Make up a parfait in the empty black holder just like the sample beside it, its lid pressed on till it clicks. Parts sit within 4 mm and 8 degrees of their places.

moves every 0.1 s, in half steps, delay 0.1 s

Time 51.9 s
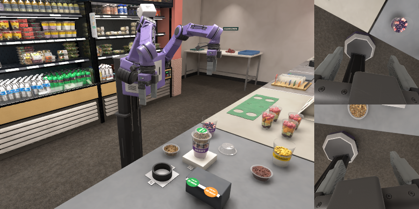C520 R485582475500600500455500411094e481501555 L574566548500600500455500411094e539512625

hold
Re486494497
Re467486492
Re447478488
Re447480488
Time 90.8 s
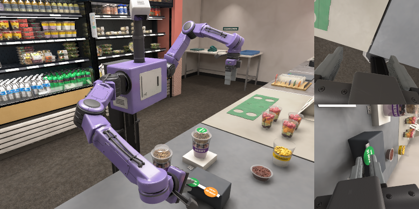C520 R522628392554556562537417543016e436571414 L599577535500600500442500418094e550508602

R507498509
R504492506
R502490501
hold
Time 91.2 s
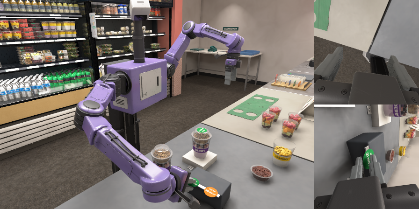C520 R523629394554557562537418543016e435572414 L599577535500600500442500418094e550508602

hold
hold
R500500500500502500484
hold
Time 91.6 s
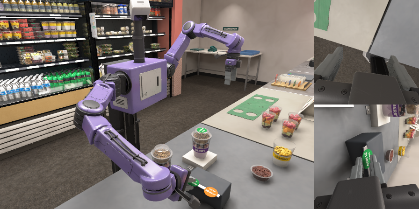C520 R523628394554557562537418543016e435572414 L599577535500600500442500418094e550508602

hold
hold
R501496503502500501500
R501496503508506507500
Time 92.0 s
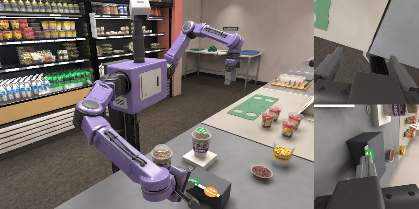C520 R523629393555557562538418542000e435572414 L599577535500600500442500418094e550508602

R501498503512512513500
R501498503514514515500
R501498503512512513500
R502496501505506504500
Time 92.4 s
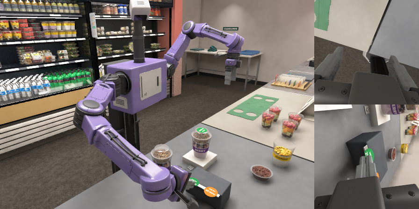C520 R523629393554557562544418537001e435572414 L599577535500600500442500418094e550508602

R502494501499498497500
R502492501491492488500
R502494501488488485500
R500498500491490488500
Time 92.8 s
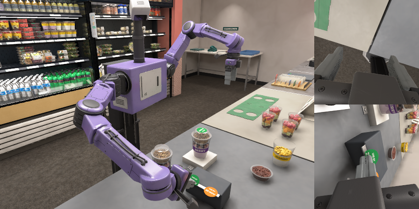C520 R523628394555557562544418537000e435571414 L599577535500600500442500418094e550508602

hold
hold
hold
hold
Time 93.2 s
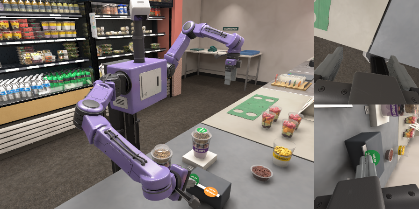C520 R523628393555556562538417542000e435571414 L599577535500600500442500418094e550508602

R499486502497504501500
R499470502494510504500
R497456503487528512500
R491446507482546521500
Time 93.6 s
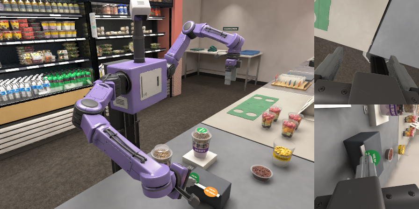C520 R523626394555557560539418542000e433570414 L599577535500600500442500418094e550508602

R483442517479560531500
R477440528477568534500
R474442537480572538500
R470446542483574541500
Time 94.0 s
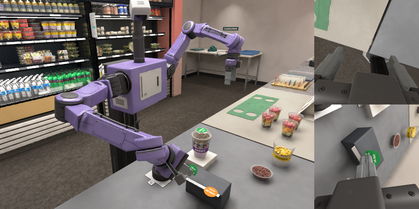C520 R521617396560572535563431535000e416565418 L599577535500600500442500418094e550508602

R467450546487576542500
R462452546493576544500
R459454549497578544500
R455458554503578546500
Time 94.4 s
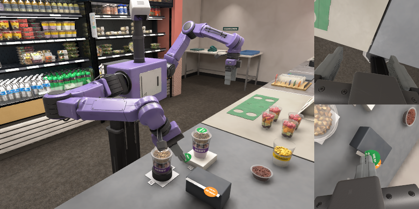C520 R516608404549587505587451506000e408564421 L599577535500600500442500418094e550508602

R451462559507576547500
R452466564513574547500
R452474564517572542500e543468488
R456484563519566536500
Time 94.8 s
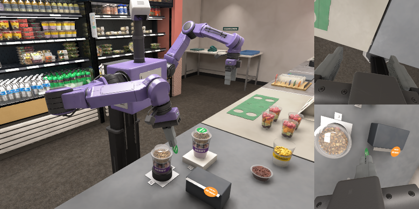C520 R508601414524597491590474464000e412559420 L599577535500600500442500418094e550508602

R466500549517554529500
R477512534515538522500
R487514519510522514500
hold
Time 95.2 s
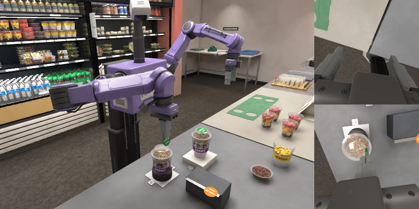C520 R502600422505600496575494434000e416556419 L599577535500600500442500418094e550508602

R497504501503504503500
hold
hold
hold
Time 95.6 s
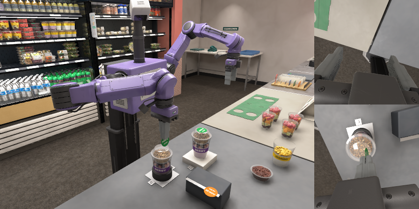C520 R501601423502600499572498430000e417555418 L599577535500600500442500418094e550508602

R499514502
R496526505
R490532511
R484530516
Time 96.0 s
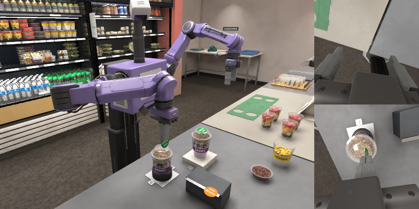C520 R501604424501600499572498430000e417556418 L599577535500600500442500418094e550508602

R481526517
R485524514
R488520511
R492518506
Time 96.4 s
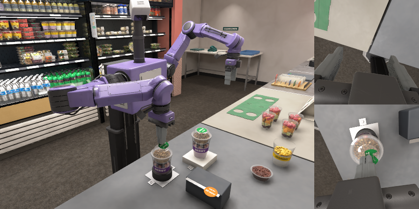C520 R498608426502600499572498430000e414558419 L599577535500600500442500418094e550508602

R496518505
R497516503
R499516502
R497514501
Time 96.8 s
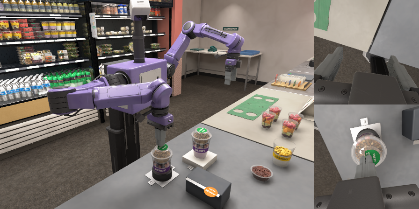C520 R498611427502600499572498430000e413559419 L599577535500600500442500418094e550508602

hold
hold
R500504500
hold
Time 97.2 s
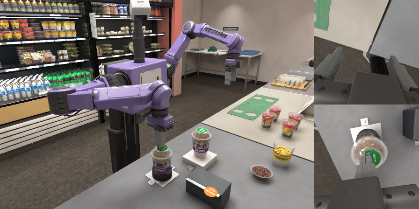C520 R497612427502600499572498430000e413560419 L599577535500600500442500418094e550508602

hold
R498502499500500500510
R498500499500500500507
R500498500
R500494500
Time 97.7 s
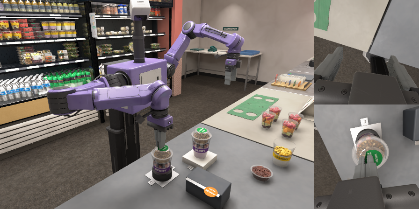C520 R497612427502600498572498430005e413560419 L599577535500600500442500418094e550508602

R502492501
R500492500
R500492500
R500492500
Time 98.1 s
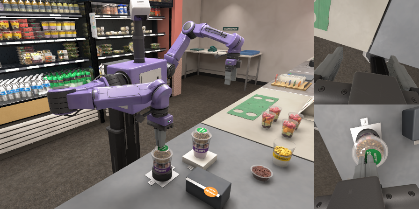C520 R497611427502600498572498430005e413560419 L599577535500600500442500418094e550508602

R500492500
R500492500
R500492500
R500492500
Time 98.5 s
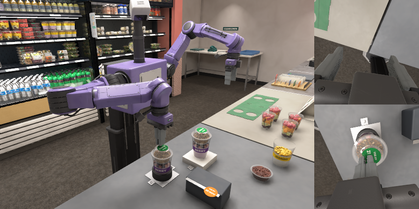C520 R497610427502600498572498430005e413559419 L599577535500600500442500418094e550508602

R500494500
hold
hold
hold
R503504499500500500509
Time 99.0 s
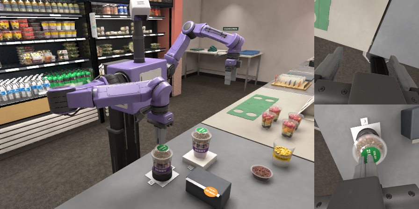C520 R497609427502600498572498430005e413559419 L599577535500600500442500418094e550508602

R505510498
R506518494
R506522494
R506522494
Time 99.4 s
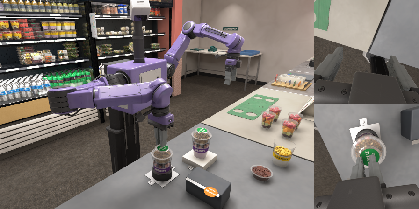C520 R498611426502600498572498430014e414559419 L599577535500600500442500418094e550508602

R505518498
R503512499
R500504500
R500496500
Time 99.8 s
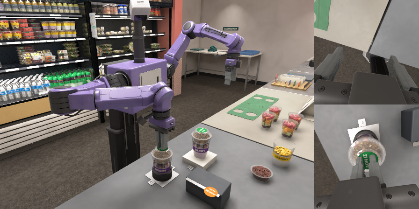C520 R499613426502600498572498430014e415559419 L599577535500600500442500418094e550508602

R500490500
R500488500
hold
hold
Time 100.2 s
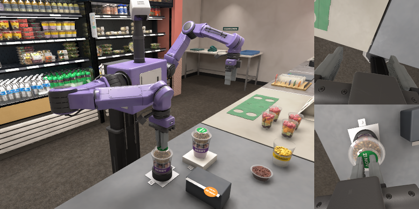C520 R499612426502600499572498430014e414559419 L599577535500600500442500418094e550508602

hold
hold
R501482498500500500540
R498460495500500500540
R488432481501500503540
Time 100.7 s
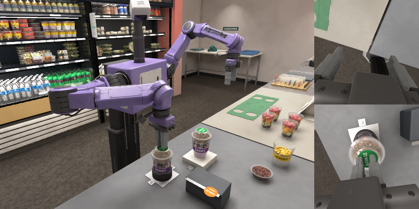C520 R499611426502600499572498430021e414559419 L599577535500600500442500418094e550508602

R474416465501500503540
R462412446501500503532
R454418437
R456436440501500503500
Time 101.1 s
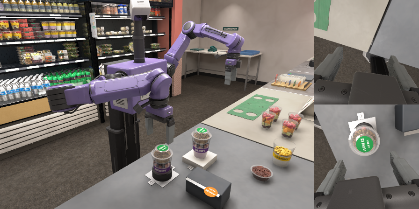C520 R496599421501600499572499430093e412557420 L599577535500600500442500418094e550508602

R464454451
R479476469
hold
hold
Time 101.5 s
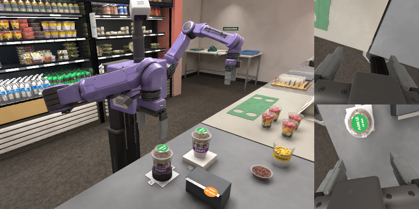C520 R489590412500600500572500430093e409558421 L599577535500600500442500418094e550508602

hold
hold
hold
hold
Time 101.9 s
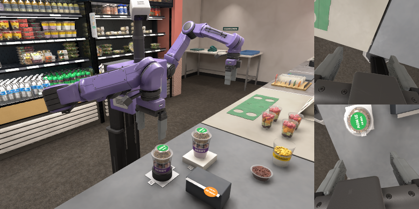C520 R489589412500600500572500430093e409558421 L599577535500600500442500418094e550508602

hold
hold
hold
hold
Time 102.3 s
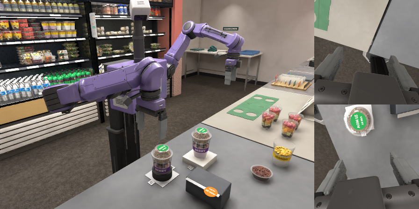C520 R489589412500600500572500430093e409558421 L599577535500600500442500418094e550508602

done
